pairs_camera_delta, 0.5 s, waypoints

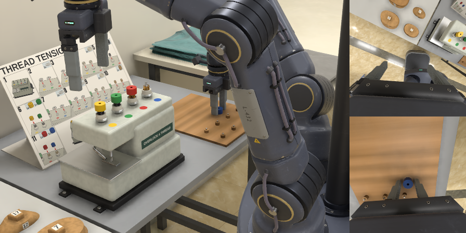R 140 -25 1850, 4 90 43, 59 -37 72, 37. L -153 -82 1052, 3 90 43, 28 -42 86, 110. Base. Camera 808, -3 -90 -43

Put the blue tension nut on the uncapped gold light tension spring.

R: position x=+0 y=-8 z=-4 rotation rx=-0.2 ry=-0.2 rz=+0.4 grip=-22 | L: position x=+0 y=+0 z=+0 rotation rx=+0.0 ry=+0.0 rz=+0.0
